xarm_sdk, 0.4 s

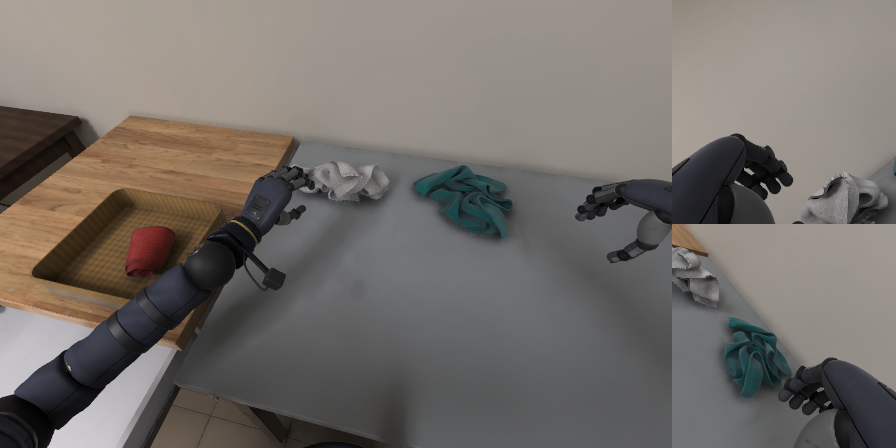R 477 -376 982, 17 5 -98, 95 25 17, 59, tips 15 10 125, 21 84 126, 4 84 126, -12 85 122, -27 87 109. L 575 111 927, 73 -38 -56, -50 25 -83, 35, tips 15 -23 124, 21 -72 125, 4 -73 125, -13 -74 121, -28 -76 110. Base. Head 5 48. Camera 129 7 1352, 67 6 -74, 9 -100 0
right.set_servo_cartesian([476.6, -376.3, 982.5, 169.9, -0.2, 105.0])
right.set_gripper_position(526)
right.move_thumb(14.9, 9.5, 124.7)
right.move_index(20.9, 83.8, 125.6)
right.move_middle(4.2, 84.1, 125.5)
right.move_ring(-12.4, 85.0, 121.6)
right.move_little(-27.3, 86.7, 109.1)
left.set_servo_cartesian([574.5, 110.7, 927.2, -124.2, -0.3, -117.2])
left.set_gripper_position(312)
left.move_thumb(15.3, -22.8, 124.1)
left.move_index(21.0, -72.5, 125.3)
left.move_middle(3.7, -73.5, 124.8)
left.move_ring(-12.8, -73.7, 121.5)
left.move_little(-27.7, -75.5, 109.5)
base.move(0.0, 0.0, 0.0)
head.move(5.1, 48.0)

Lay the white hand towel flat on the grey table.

right.set_servo_cartesian([476.5, -376.4, 982.5, 169.9, -0.3, 105.0])
right.set_gripper_position(527)
right.move_thumb(15.0, 9.3, 124.7)
right.move_index(20.9, 83.0, 125.6)
right.move_middle(4.2, 83.9, 125.5)
right.move_ring(-12.5, 85.4, 121.6)
left.set_servo_cartesian([604.6, 85.5, 914.7, -121.4, -0.1, -116.7])
left.set_gripper_position(319)
left.move_thumb(15.3, -21.5, 124.1)
left.move_index(21.1, -72.6, 125.3)
left.move_middle(3.7, -73.3, 124.9)
left.move_ring(-12.8, -73.6, 121.5)
left.move_little(-27.6, -74.9, 109.5)
base.move(-0.2, 0.0, 0.0)
